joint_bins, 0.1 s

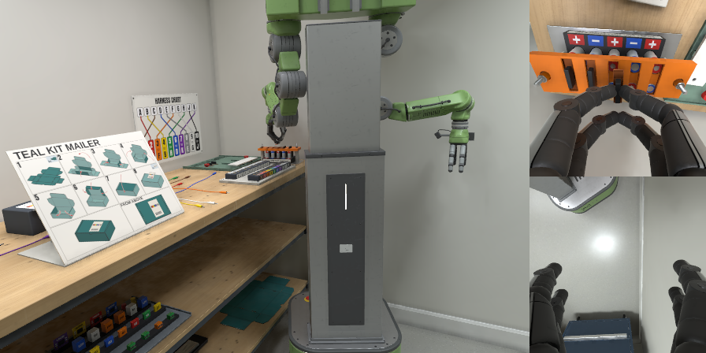R joints 98 -47 71 75 138 122 67, 40 -479 37, 0 0 -100, 89 -46 0, 126, tips 18 -74 147, 18 74 147, -18 74 147, -18 -74 147. L joints 13 -31 63 84 54 -127 -72, 462 249 124, 26 -8 -96, 29 96 0, 1, tips 18 8 147, 18 -9 147, -18 -4 146, -18 7 146. Torso joints 808. Base. Camera -1508 200 370, 97 6 -22, 5 -100 -5

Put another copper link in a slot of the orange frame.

128 128 128 128 128 128 128 255 128 128 128 128 128 128 128 128 128 128 128 128 128 128 128 128 127 129 128 0 128 128 128 128 128 128 128 128 128 128 128 128 128 128 128 128
